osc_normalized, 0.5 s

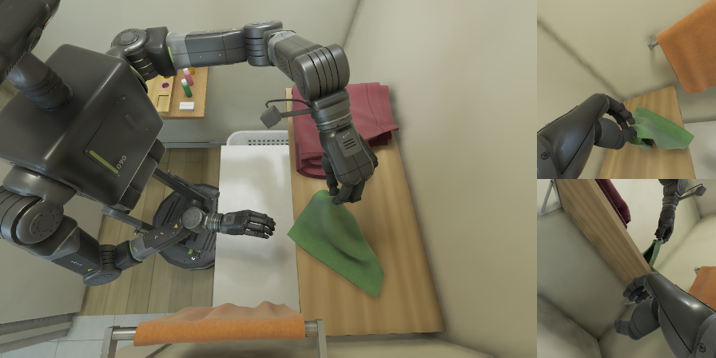R 452 -38 207, 89 4 -45, 43 25 87, 45, tips 15 17 124, 21 77 125, 4 77 125, -13 77 122, -28 79 110. L 578 5 531, 18 -18 -97, -69 67 -26, 0, tips 18 -41 123, 25 -57 126, 7 -52 123, -10 -43 56, -22 -42 51. Base. Camera 490 -196 987, -10 38 -92, 95 31 3

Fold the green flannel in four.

[0.000, 0.001, -0.064, 0.000, 0.000, 0.000, 0.07, 0.000, 0.000, 0.000, 0.000, 0.000, 0.000, 0.000, 0.000, 0.000, 0.000, 0.000, 0.000, 0.000, 0.000, 0.000, -0.151, 0.030, 0.190, -0.026, -0.026, 0.047, 1.00, 0.000, 0.000, 0.000, 0.000, 0.000, 0.000, 0.000, 0.000, 0.000, 0.000, 0.000, 0.000, 0.000, 0.000, 0.000, 0.000, 0.000, 0.000]
